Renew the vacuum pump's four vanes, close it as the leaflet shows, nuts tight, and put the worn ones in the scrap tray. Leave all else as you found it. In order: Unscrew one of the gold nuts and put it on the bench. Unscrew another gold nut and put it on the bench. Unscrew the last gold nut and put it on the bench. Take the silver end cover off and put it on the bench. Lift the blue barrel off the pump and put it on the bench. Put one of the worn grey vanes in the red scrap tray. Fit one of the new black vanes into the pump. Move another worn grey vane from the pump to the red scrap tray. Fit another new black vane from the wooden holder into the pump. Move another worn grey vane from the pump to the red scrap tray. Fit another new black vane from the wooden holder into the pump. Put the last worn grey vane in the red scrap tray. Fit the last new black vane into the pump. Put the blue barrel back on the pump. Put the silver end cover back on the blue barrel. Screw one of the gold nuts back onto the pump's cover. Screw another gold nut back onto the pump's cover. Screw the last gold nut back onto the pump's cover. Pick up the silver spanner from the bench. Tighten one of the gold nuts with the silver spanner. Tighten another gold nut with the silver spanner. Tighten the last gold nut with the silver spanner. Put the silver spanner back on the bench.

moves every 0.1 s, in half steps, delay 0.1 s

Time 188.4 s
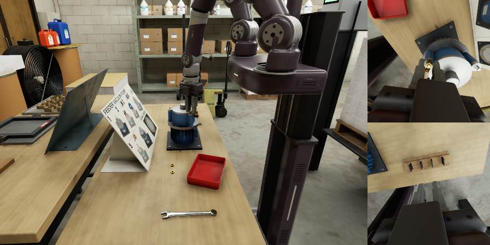C523 R519579578500600500497500600020e535455561 L508590486501600500423501564020e527468470

L502498496502604501500
L504498497500604500500
L503498499500606500500
L501500498501606498500
L501500498501604498500
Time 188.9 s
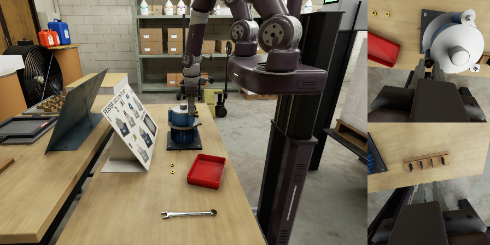C523 R519579578500600500497500600020e535455561 L508590486500600500514500599020e527468470

L501498498500604500500
L504498497500604500500
L504498497500606500500
L501498498500606500500
L501498498500604500500
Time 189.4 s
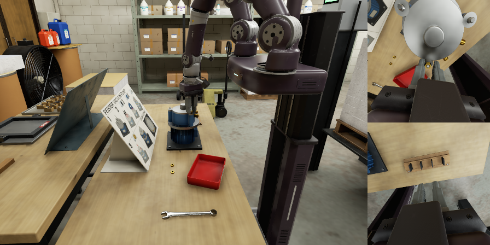C523 R519579578500600500497500600020e535455561 L508590486500600500595500532020e527468470

L503500499503604499500
L503500499503606499500
L502498496500606500500
L502498496500604500500
L503498499502604501500
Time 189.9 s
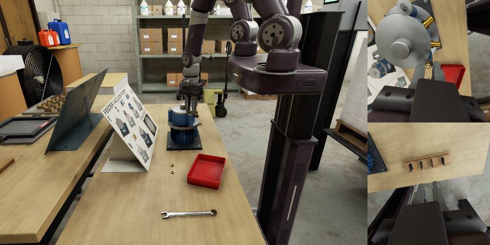C523 R519579578500600500497500600020e535455561 L508590486500600500578500437020e527468470

L501498498502606501500
L501498498500606500500
L501498498500604500500
L503498499502596501500
L504498497502560501500
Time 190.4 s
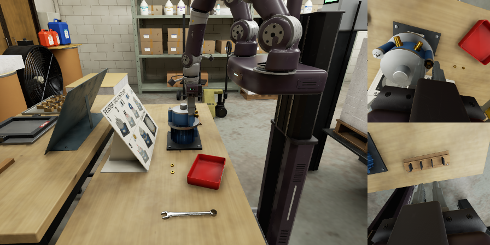C523 R519579578500600500497500600020e535455561 L508590486500600500499500400020e527468470

L502498496500520500500
L501500498
L503500499500500500480
hold
hold
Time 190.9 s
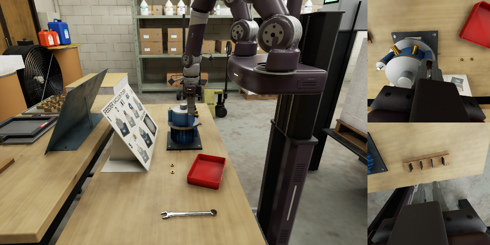C523 R519579578500600500497500600020e535455561 L508590486500600500481500402012e527468470

hold
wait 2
L503498499500454500500
L503498499500410500500
L503498499500396500500
L501498498500396500500
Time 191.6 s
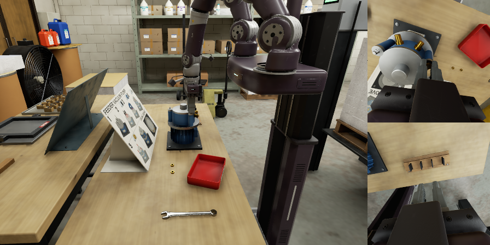C523 R519579578500600500497500600020e535455561 L508590486500600500525500403012e527468470

L501498498500396500500
L501498498499394502500
L504498497499394502500
L504498497500394500500
L504498497500396500500
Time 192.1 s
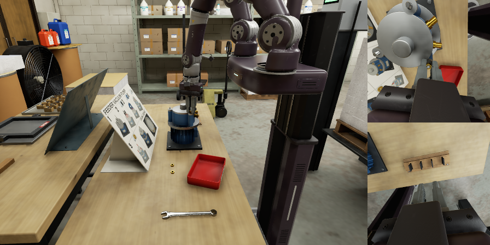C523 R519579578500600500497500600020e535455561 L508590486500600500595500469012e527468470

L504498497498396499500
L504498497498394499500
L504498497500396500500
L504498497500396500500
L504498497500394500500
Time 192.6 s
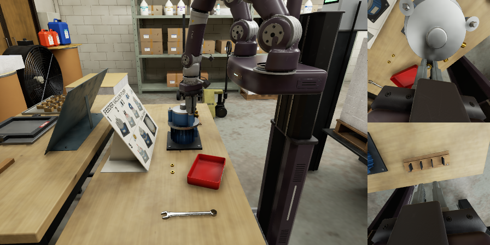C523 R519579578500600500497500600020e535455561 L507590486500600500570500571012e527468470

L505498498500394500500
L505498498500396500500
L505498498498396499500
L505498498498394499500
L505498498500394500500
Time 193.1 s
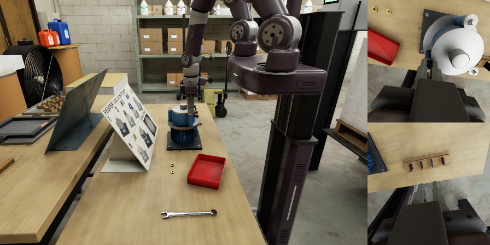C523 R519579578500600500497500600020e535455561 L507590486500600500477500597012e527468470

L505498498500396500500
L504498500500396500500
L504498500499394502500
L504498500500394500500
L504498500500396500500
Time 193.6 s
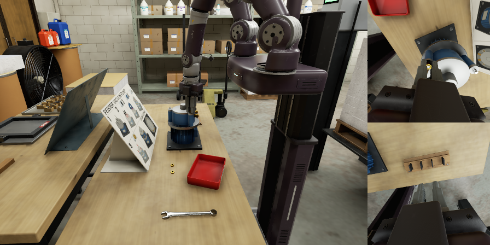C523 R519579578500600500497500600020e535455561 L508590486500600500405500532012e527468470

L504498500500396500500
L504498500500402500510
L504498500500438500508
hold
L501498498
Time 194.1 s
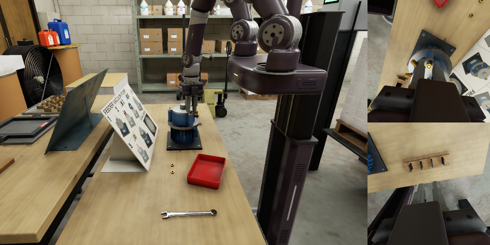C523 R519579578500600500497500600020e535455561 L508590486500600500406500466020e527468470

L499498497500508500500
L501498498500544500500
L503498499500584500500
L503498499500602500500
L504498497503606499500
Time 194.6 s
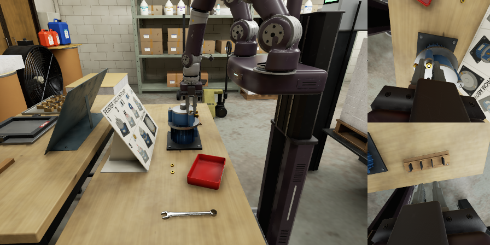C523 R519579578500600500497500600020e535455561 L508590486500600500402500519020e527468470

L502500496503606499500
L501500498500606500500
L501498498500606500500
L503498499501604498500
L504498497501604498500
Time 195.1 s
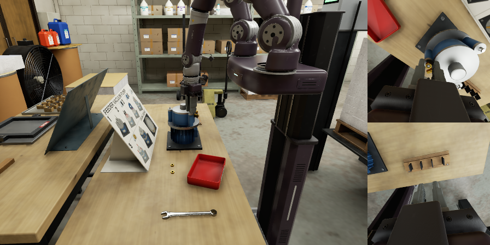C523 R519579578500600500497500600020e535455561 L508590486500600500455500589020e527468470

L502498496500606500500
L501498498500606500500
L503498499500604500500
L503500499503604499500
L501500498501606498500
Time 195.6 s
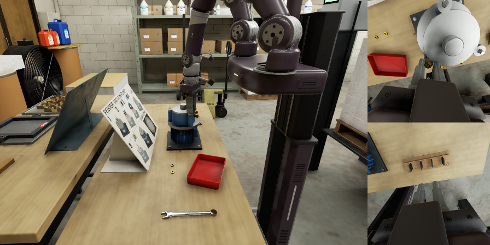C523 R519579578500600500497500600020e535455561 L508590486500600500551500586020e527468470

L502498496500606500500
L502498496502604501500
L503498499502604501500
L503498499500604500500
L501498498500604500500
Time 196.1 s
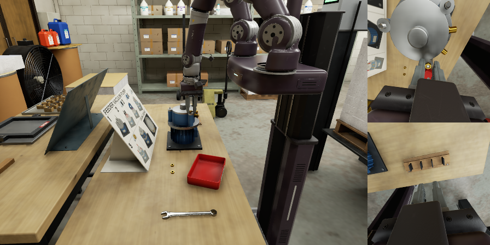C523 R519579578500600500497500600020e535455561 L508590486500600500600500502020e527468470

L501498498500606500500
L502500496500606500500
L504500497500604500500
L503498499503604499500
L501498498503606499500
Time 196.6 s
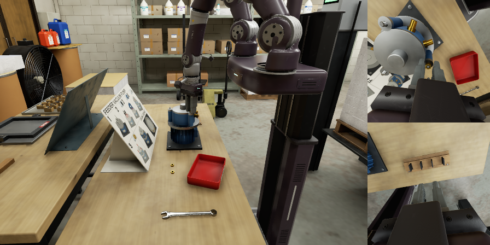C523 R519579578500600500497500600020e535455561 L508590486500600500547500412020e527468470

L501498498500606500500
L501498498500596500500
L503498499502560501500
hold
L502498496500502500500
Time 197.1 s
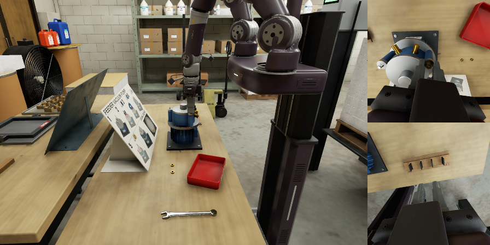C523 R519579578500600500497500600020e535455561 L508590486500600500481500402020e527468470

L502498496500500500480
hold
L503500499
hold
hold
hold
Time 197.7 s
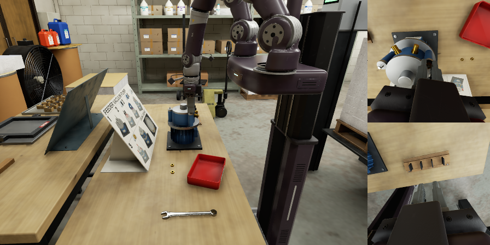C523 R519579578500600500497500600020e535455561 L508590486500600500481500402012e527468470

L503500499500454500500
L503500499500410500500
L503500499500396500500
L503500499500396500500
L503500499500394500500
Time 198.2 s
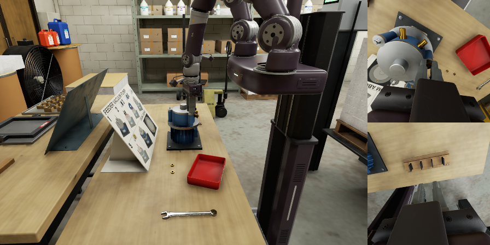C523 R519579578500600500497500600020e535455561 L508590486500600500543500410012e527467470

L503500499500394500500
L504500497500396500500
L504500497498396499500
L504500497498396499500
L504500497500396500500
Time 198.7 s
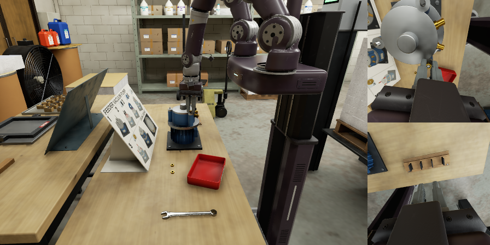C523 R519579578500600500497500600020e535455561 L508590486500600500599500488012e527467470

L504500497500396500500
L504500497498396499500
L504500497498396499500
L504500497499396502500
L504500497499396502500
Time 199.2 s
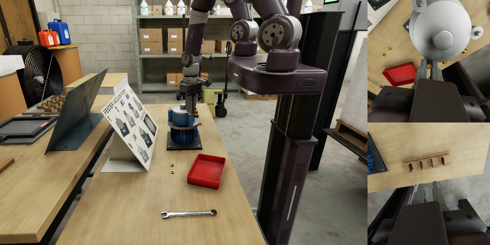C523 R519579578500600500497500600020e535455561 L507590486500600500556500583012e527467470

L505500498500396500500
L505502498500396500500
L505502498500396500500
L505502498500396500500
L505502498500396500500
